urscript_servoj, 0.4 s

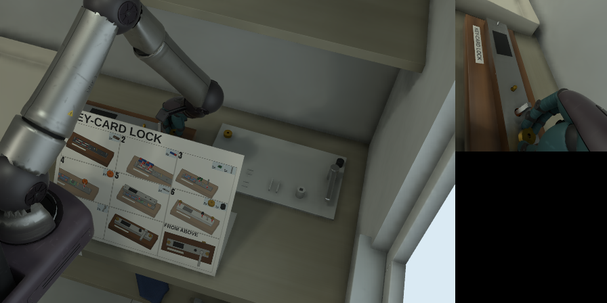R joints 7 50 -16 96 -110 -53 48, 541 -42 888, 0 0 -100, 49 87 0, 15, tips 17 32 124, 24 61 125, 6 62 125, -10 40 63, -21 39 56. Torso joints 738. Base. Camera -358 -563 1938, 63 26 -73, 46 -88 9
servoj([0.1220, 0.8754, -0.2788, 1.6836, -1.9204, -0.9195, 0.8426])
rq_move(216)
set_thumb([0.017, 0.032, 0.124])
set_index([0.024, 0.061, 0.125])
set_middle([0.006, 0.062, 0.125])
set_ring([-0.010, 0.040, 0.063])
set_little([-0.021, 0.039, 0.056])
set_torso([0.738])
set_base([0.000, 0.000, 0.0000])

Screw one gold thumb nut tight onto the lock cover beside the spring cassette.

servoj([0.1189, 0.8568, -0.2747, 1.7220, -1.8631, -0.8654, 0.8509])
rq_move(255)
set_thumb([0.017, 0.058, 0.113])
set_index([0.022, 0.047, 0.120])
set_middle([0.006, 0.049, 0.119])
set_ring([-0.010, 0.040, 0.059])
set_little([-0.021, 0.040, 0.052])
set_base([0.000, 0.000, 0.0004])
